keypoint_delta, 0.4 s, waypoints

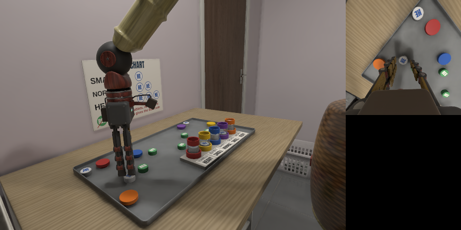R -138 258 469, 0 100 0, -7 0 100, 44. Camera 316, -1 26 97, 100 5 0

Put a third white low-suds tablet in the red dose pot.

R500517499
